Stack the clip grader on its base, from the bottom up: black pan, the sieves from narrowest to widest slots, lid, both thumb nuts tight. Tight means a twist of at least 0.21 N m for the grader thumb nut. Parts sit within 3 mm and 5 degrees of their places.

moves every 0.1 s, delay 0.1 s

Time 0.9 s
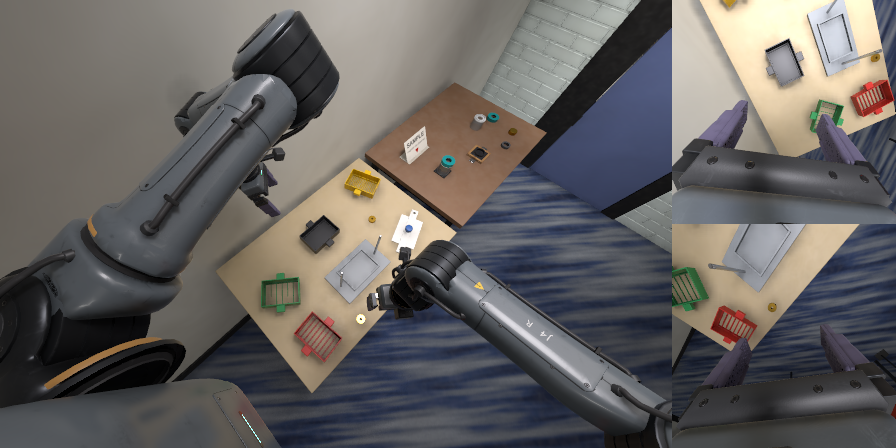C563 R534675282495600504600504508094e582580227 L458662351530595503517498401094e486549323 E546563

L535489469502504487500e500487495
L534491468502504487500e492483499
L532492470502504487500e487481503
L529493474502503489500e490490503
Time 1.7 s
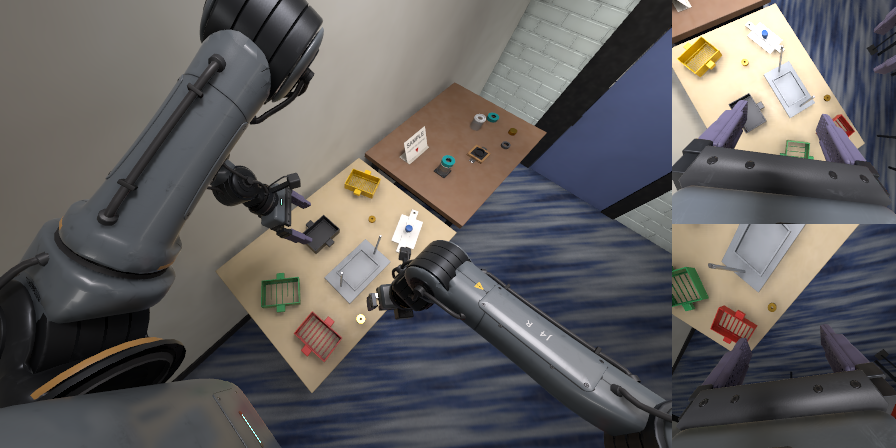C563 R534675281495600504600504508094e582580227 L481655329558582504507500400094e482538322 E546563

hold
hold
B500499502
B500493511
B501482527
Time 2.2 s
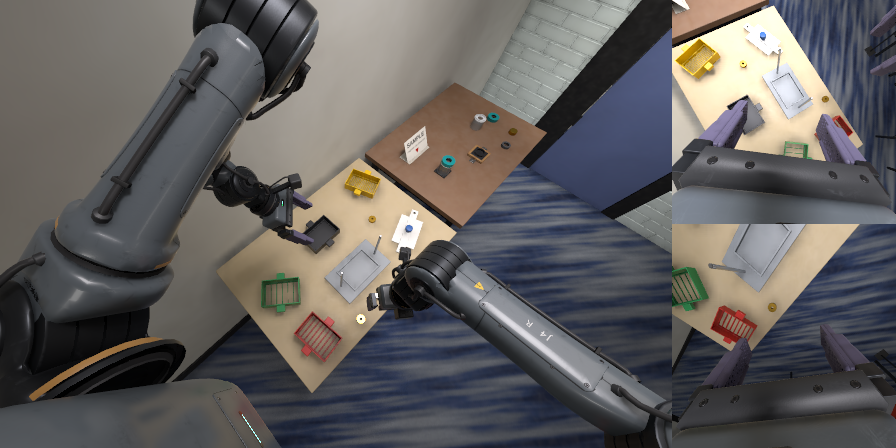C563 R534675282495600504600504508094e583580227 L482655329558581504507500400094e481537322 E546563

B502472544
B503464556
B504460562
B504460562
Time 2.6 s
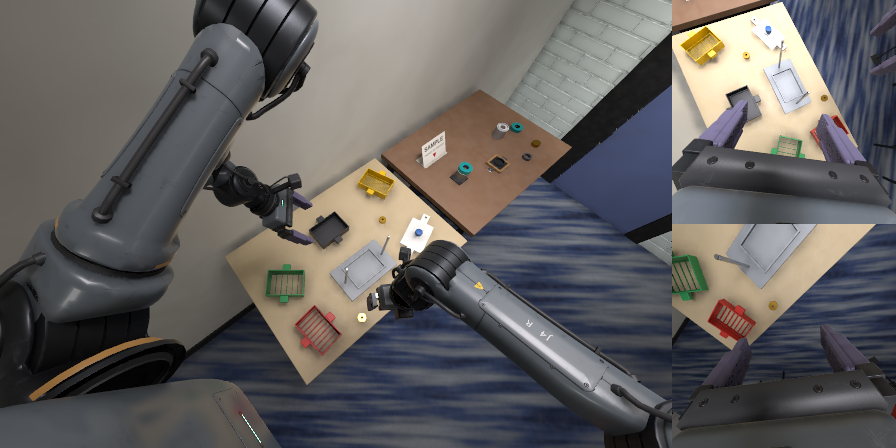C563 R534674283495600504599504511094e584580230 L481654328558581505509500400094e480537322 E546563

B503464556
B502472544
B501483528
B501494512
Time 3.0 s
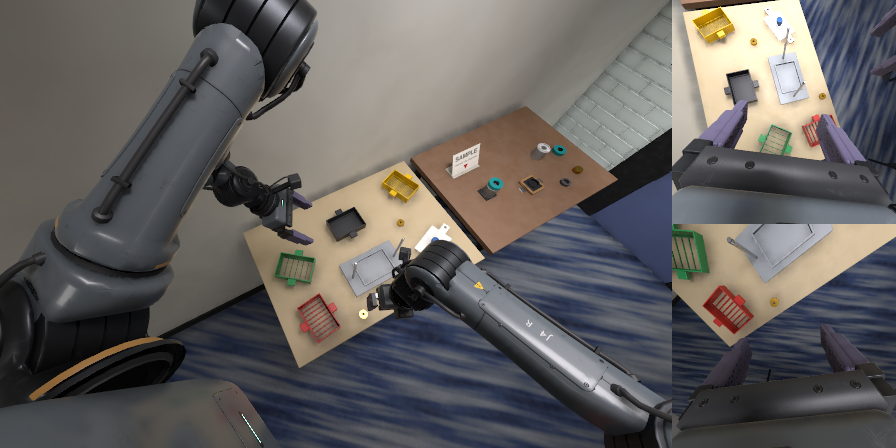C563 R538673276495600504599504510094e587578223 L486653322558581504508499400094e484535316 E546563

B502501508
B505504516
B508505529
B511506541
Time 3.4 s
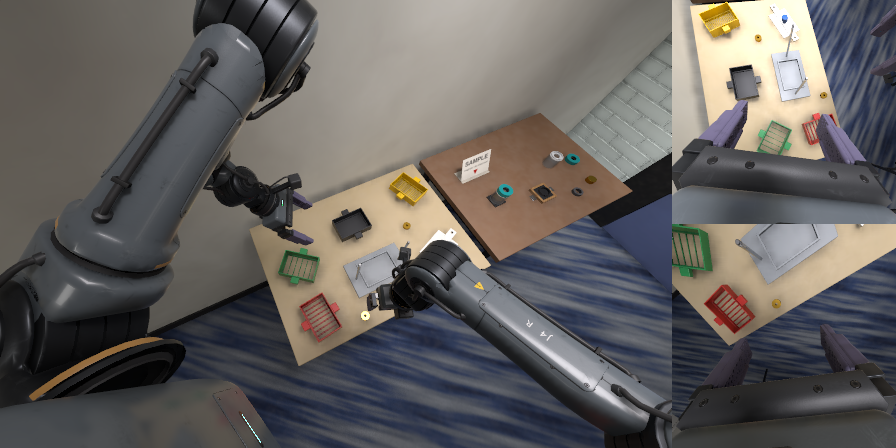C563 R537673277495600504599504509094e586578224 L485653323558581504508500400094e484535317 E546563

B513508552
B515509561
B517510567
B518511571
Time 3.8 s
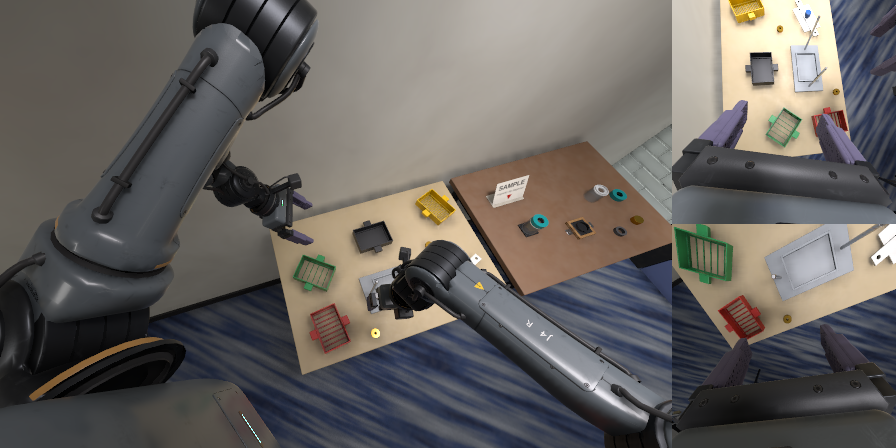C563 R534675281495600504600504508094e582580231 L483655329558581504507500400094e478537323 E546563

B519512574
B519512576
B518512575
B518511572
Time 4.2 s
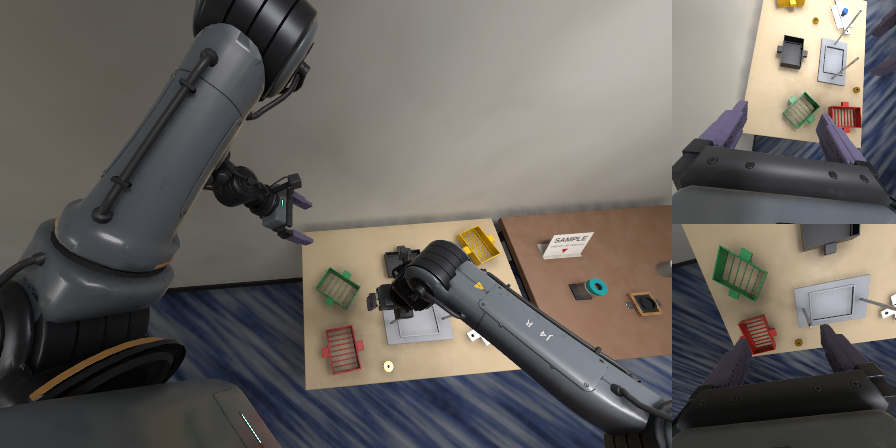C563 R536676281495600504599504511094e586582228 L483657327558581506510500400094e482539320 E546563

B517510567
B515509560
B513508551
B510507541
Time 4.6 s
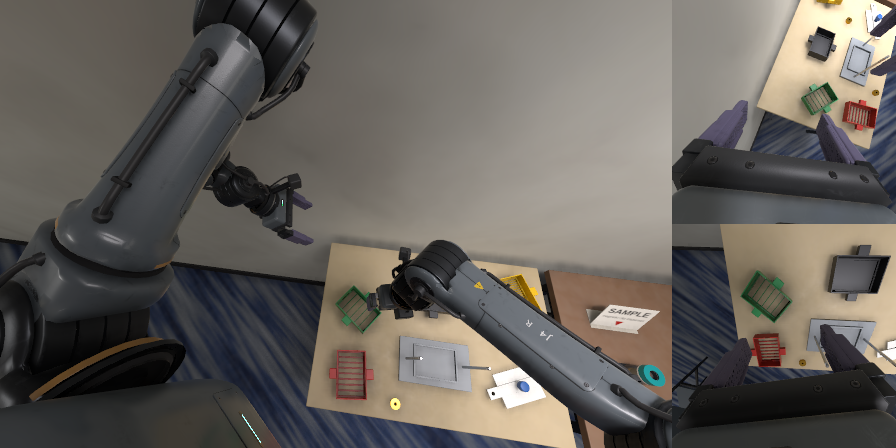C563 R535676280496600504600504507094e583582228 L484656328559581503505500400094e480539322 E546563

B508505531
B505503519
B502501508
hold
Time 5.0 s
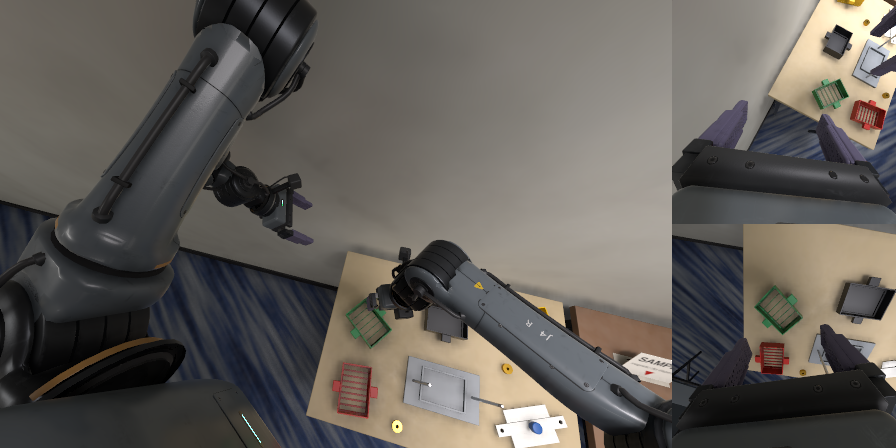C563 R533675278495600504600504508094e582581224 L482655325558581504507500400094e480537319 E546563

hold
hold
hold
hold
R500505500e500505500 L500505500e500505500
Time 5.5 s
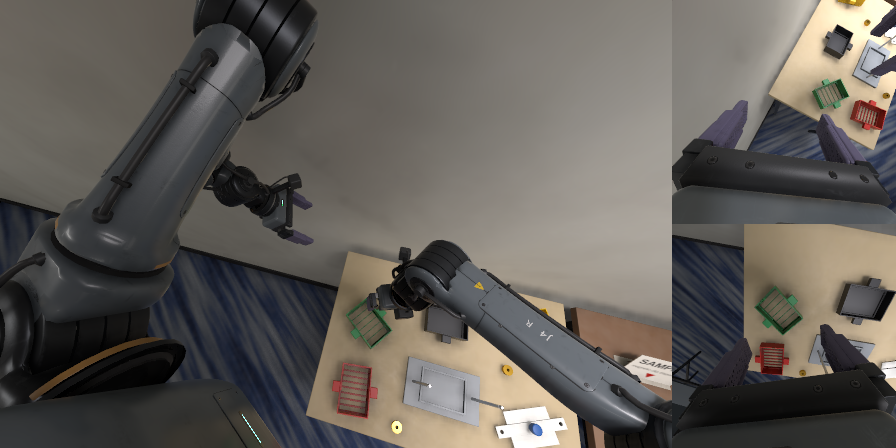C563 R533675278496600504600504508094e582581223 L482655325558581503506500400094e481537318 E546563

R500512500e500512500 L500512500e500512500
R500519499e500519500 L500519499e500519501
R500524500e499522500 L500524500e500524503
R500523500e499520500 L500523500e500522502
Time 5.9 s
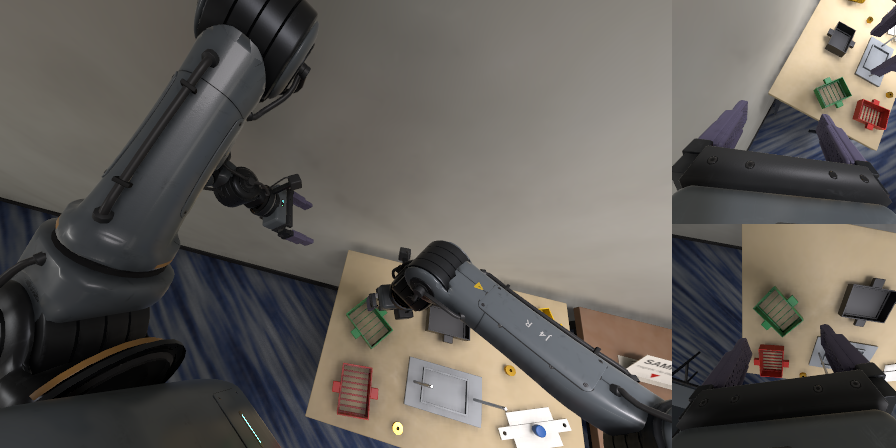C563 R534676280495600504600504509094e583583226 L483656327558581504507500400094e481540320 E546563

R500519500e500518500 L500519500e499518500
R500519500e500519500 L500519500e500519500
R500519500e500519500 L500518500e500519500
R500517500e500518500 L500517500e500517499
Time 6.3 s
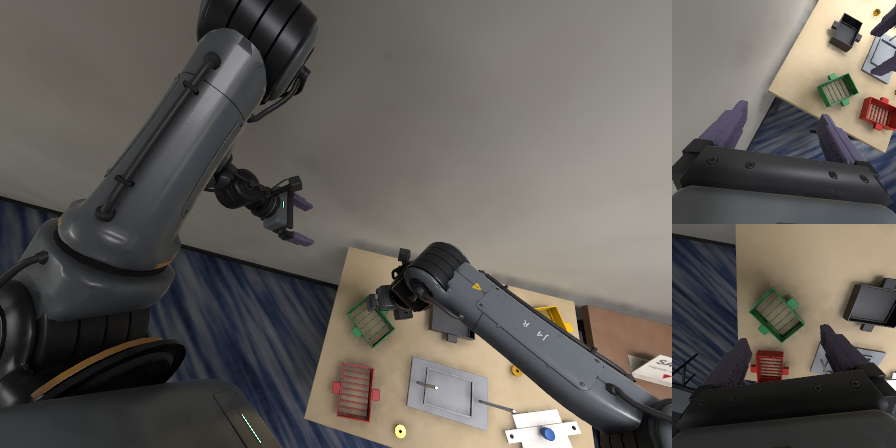C564 R538678280495600504600504509094e587583226 L487658327558581504507500400094e485540321 E546563

R500515501e501517500 L500515501e500516498
R500510500e501513500 L500510500e500511497
hold
hold
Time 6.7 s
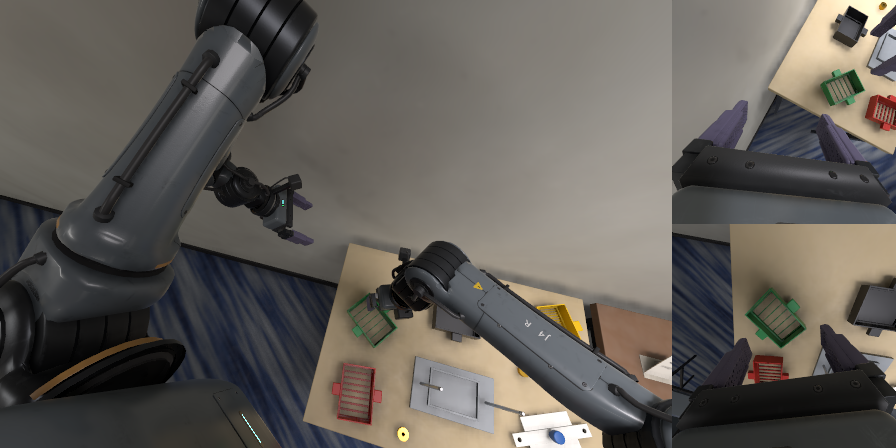C563 R535678285495600504600504508094e584584230 L484658332558581503506500400094e483540326 E546563

hold
hold
hold
R509503494502501499460
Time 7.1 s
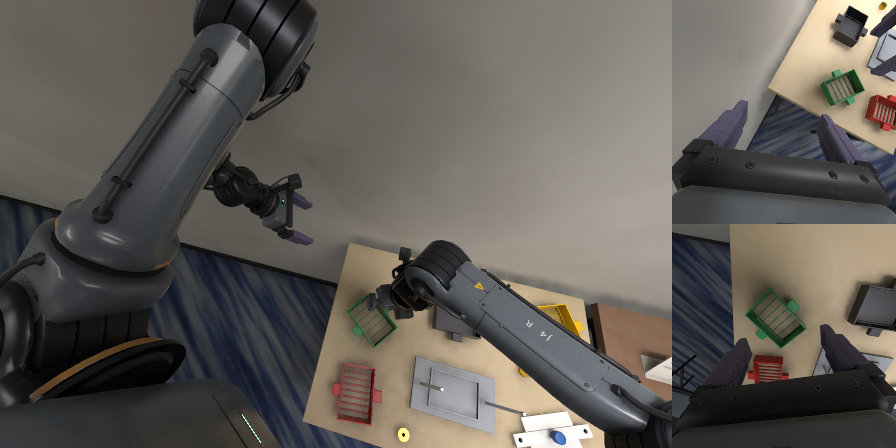C563 R535677285496600504600504508094e584583230 L484657332558581503506500400094e483540325 E546563

R520507488504502499500
R531512483508504498500
R538515480513507496500
R542516479515508496500
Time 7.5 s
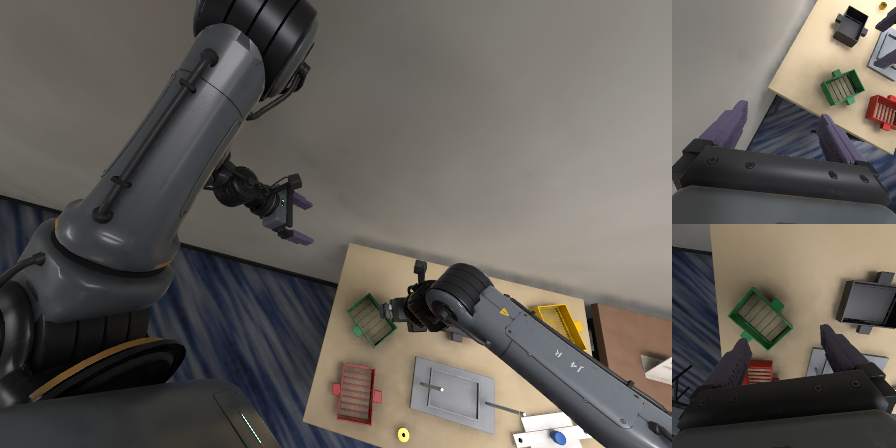C563 R546681279499599513600501503090e590584222 L484657332558581503506500400094e483540325 E546563

R544517480516508497500
R545520482516508498500
R544522482516507498500
R543524483516507498500e509513439
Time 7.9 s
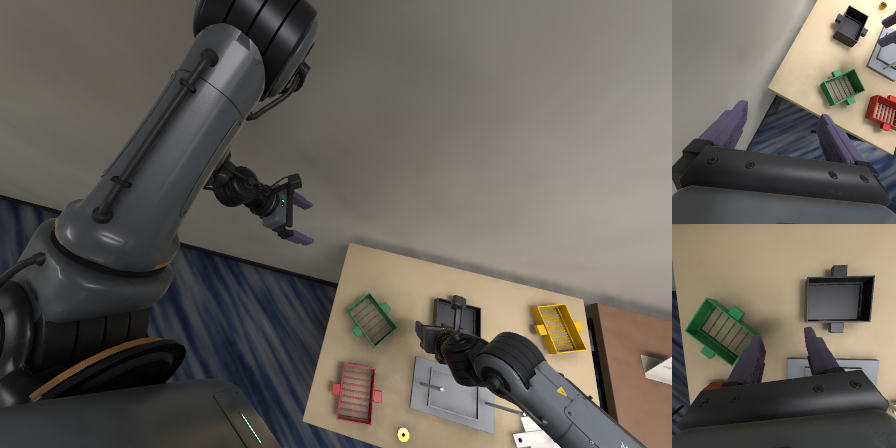C563 R565689271506593536599497490054e602589196 L484657332558581503506500400094e483540325 E546563

R542526483516508499500e503513445
R538525485515507499500e499513455
R532522488514505499500
R524517493511504499500
